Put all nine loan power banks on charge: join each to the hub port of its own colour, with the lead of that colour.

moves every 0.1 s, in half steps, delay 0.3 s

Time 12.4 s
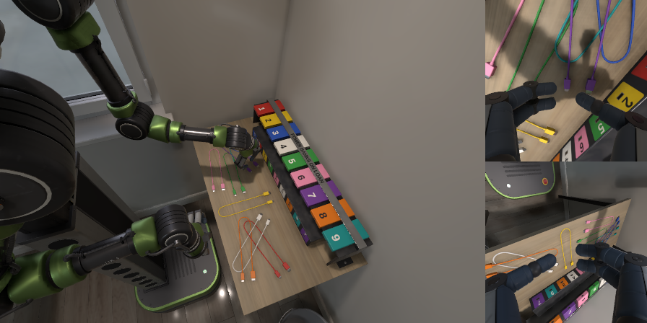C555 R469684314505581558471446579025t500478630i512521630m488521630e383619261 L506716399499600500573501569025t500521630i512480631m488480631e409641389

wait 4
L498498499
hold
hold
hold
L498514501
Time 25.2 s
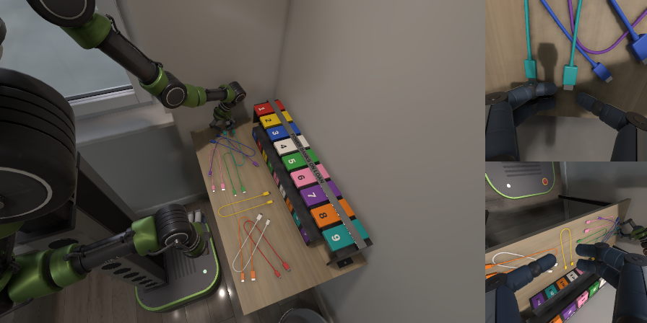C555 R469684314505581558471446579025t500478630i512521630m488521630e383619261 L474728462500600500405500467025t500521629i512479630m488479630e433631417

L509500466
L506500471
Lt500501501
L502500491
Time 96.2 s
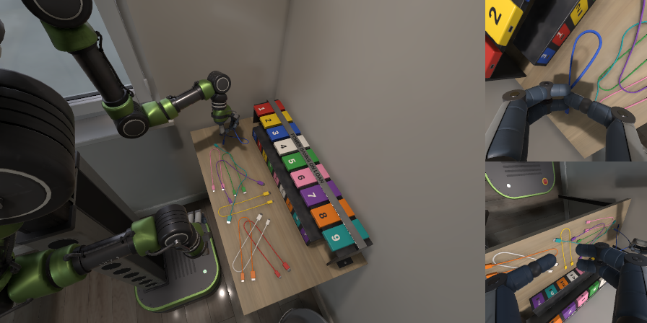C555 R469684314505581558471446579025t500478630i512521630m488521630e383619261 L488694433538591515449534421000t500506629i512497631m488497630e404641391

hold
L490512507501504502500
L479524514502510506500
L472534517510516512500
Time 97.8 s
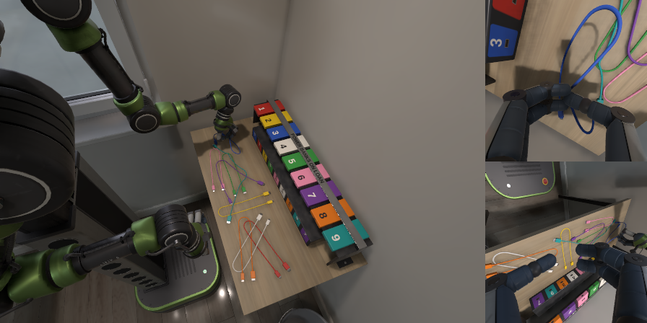C555 R469684314505581558471446579025t500478630i512521630m488521630e383619261 L483716436516598510427518434000t500506629i512498630m488497630e416640399

L507544496490502515500
L503530497t500502499i500498499m500498499
L499514498497500503500t500510500i500489500m500489500
Lt500515501i500487500m500487500
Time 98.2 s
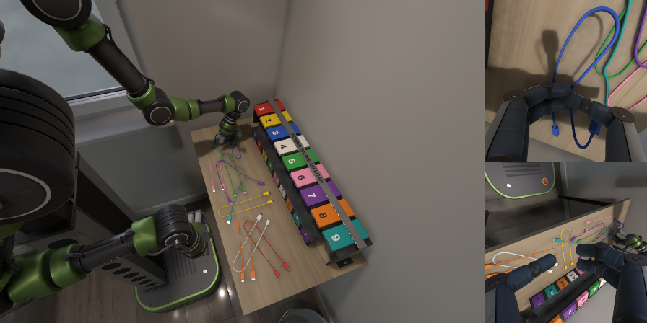C555 R469684314505581558471446579025t500478630i512521630m488521630e383619261 L485725435503600502424503435000t500506629i512498630m488497630e428636405

Lt500514502i500484501m500484501
Lt500509501
Lt500505500
L499500498t500503500
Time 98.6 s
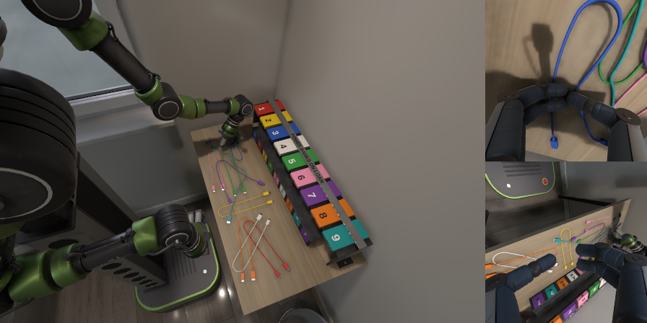C555 R469684314505581558471446579025t500478630i512521630m488521630e383619261 L485728435500600500424500435010t500516629i512488630m488488630e431635407

L499498498
L499484498501500498500
L496468499505498494500
L487454504510492485500t500499500
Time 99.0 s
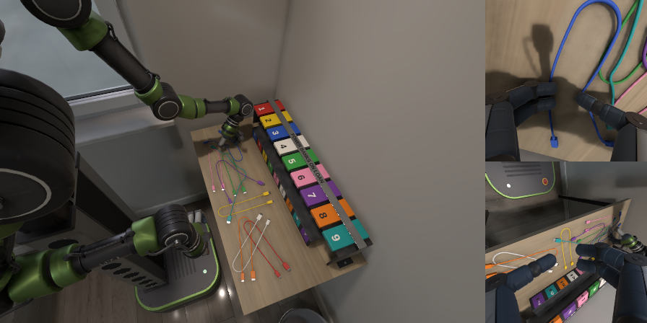C555 R469684314505581558471446579025t500478630i512521630m488521630e383619261 L485728435500600500424500435025t500522629i512480631m488479631e431635407

L471448508514484477500
L454454514512476478500
L442466517510470485500
L438482522504468493500
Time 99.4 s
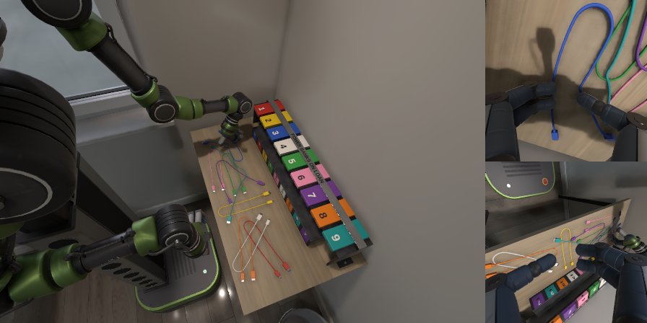C555 R469684314505581558472446579025t500478630i512521630m488521630e383619261 L484722435505600504426507434026t500522629i512480631m488479631e421638402

L436494523501468498500
L435500526499470498500
L435502526500470500500
L435502526498470501500
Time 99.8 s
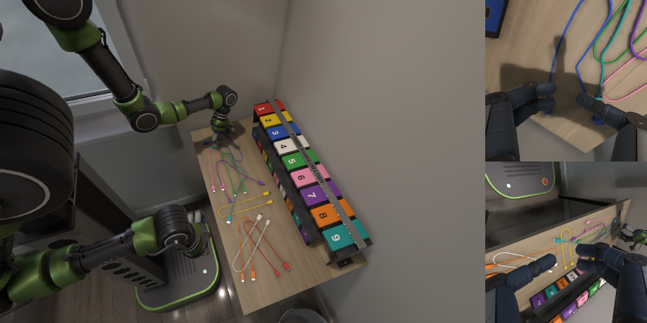C555 R469684314505581558471446579025t500478630i512521630m488521630e383619261 L474717439513599510439516422025t500522629i512479631m488479631e409641396

L438500522498472501500
L456500515500480500500
L477500507
hold
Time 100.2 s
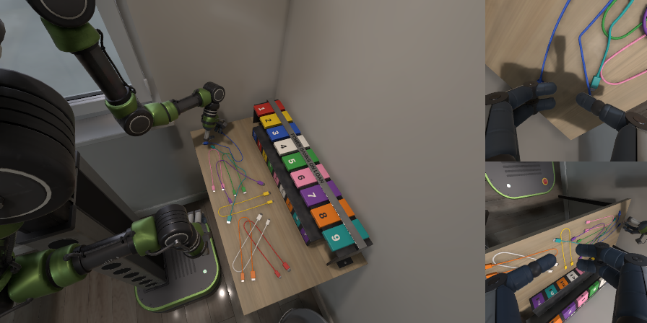C555 R469684314505581558471446579025t500478630i512521630m488521630e383619261 L463717443511599512455516412025t500522629i512479631m488479631e404641393

hold
hold
L492492479496480501500
L482486461492460502500
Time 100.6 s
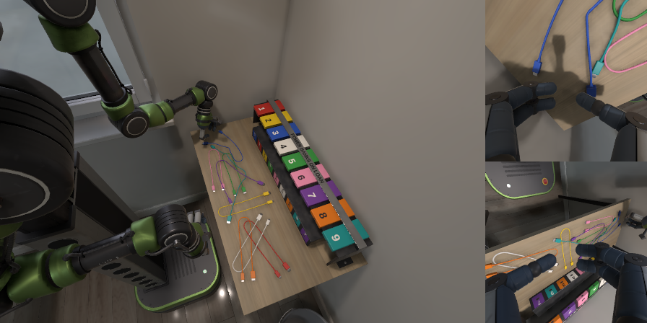C555 R469684314505581558471446579025t500478630i512521630m488521630e383619261 L459717445511599513461516409025t500522629i512479631m488479631e403641391

L477492450488456503500
L478504454487468506500
L487508470489482505500
hold
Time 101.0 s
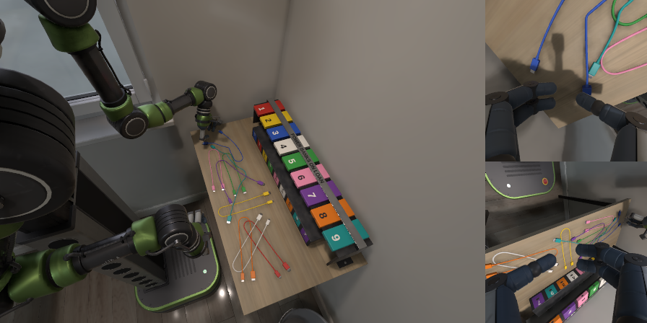C555 R469684314505581558471446579025t500478630i512521630m488521630e383619261 L457716441508599511474513404025t500522629i512479631m488479631e400641388

L499502498498498501500
hold
hold
L500512500496502493500
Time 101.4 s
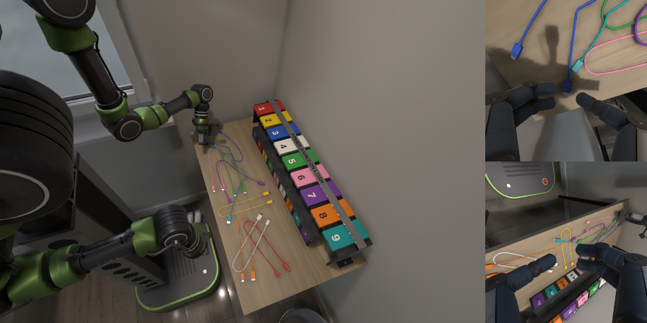C555 R469684314505581558471446579025t500478630i512521630m488521630e383619261 L455717436504600507484507401025t500522629i512479631m488479631e399641387

L500526500490502486500
L501534502487504483500
L501536502487504483500
L501536502490502488500
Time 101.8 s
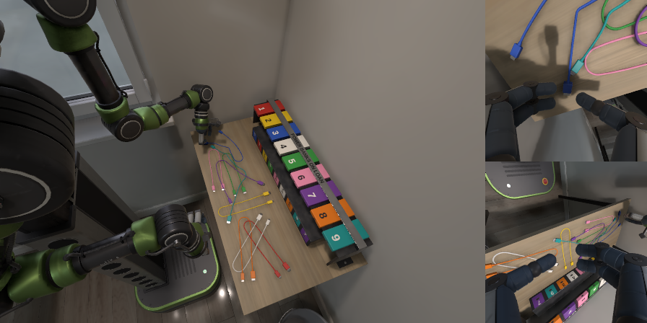C555 R469684314505581558471446579025t500478630i512521630m488521630e383619261 L455718436507600505484506401025t500522629i512479631m488479631e400641387

L500536500
L500526500
L498516499
L498506499
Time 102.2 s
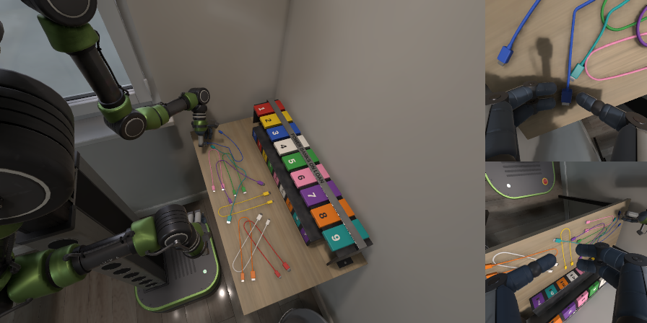C555 R469684314505581558471446579025t500478630i512521630m488521630e383619261 L455725436516599497483500402025t500522629i512479631m488479631e402641390

hold
hold
Lt500496500i500504500m500504500
Lt500495500i500505500m500505500
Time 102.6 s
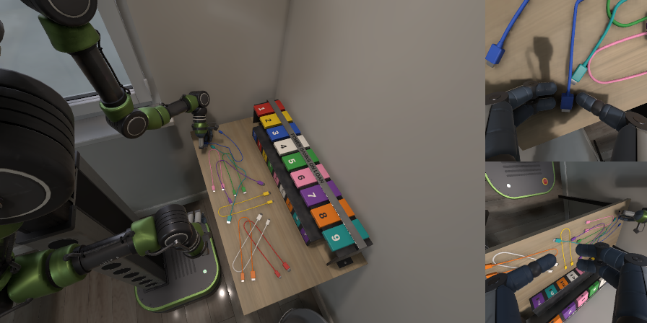C555 R469684314505581558471446579025t500478630i512521630m488521630e383619261 L455727436516599497483500402025t500522629i512479631m488479631e402641390

Li500505500m500505500
Lt500495500i500505500m500505500
Lt500495500i500505500m500505500
Li500505500m500505500
Lt500501500i500505500m500500499
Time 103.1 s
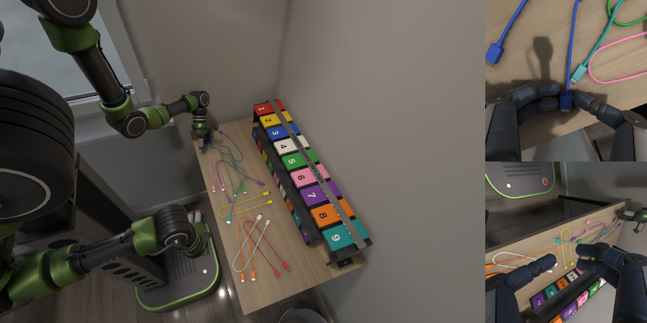C555 R469684314505581558471446579025t500478630i512521630m488521630e383619261 L455727436516599497483500402015t500517629i512484631m488484631e402641390

Li500505500
Li500506499m500499499
Li500506500
Li500506500
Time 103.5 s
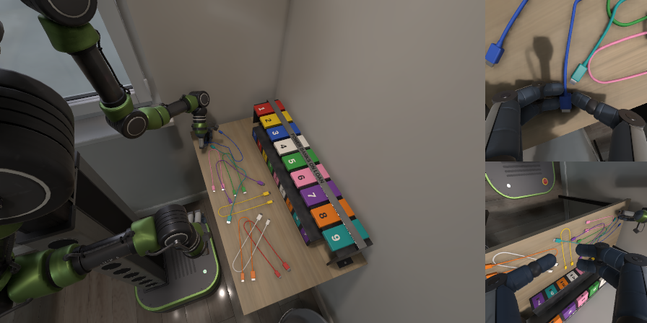C555 R469684314505581558471446579025t500478630i512521630m488521630e383619261 L455727436516599497483500402011t500516630i512490631m488485631e402641390

Li500506500
Li500506499
Lt500497499i500502498m500501500
Lt500495498i500503497m500503499
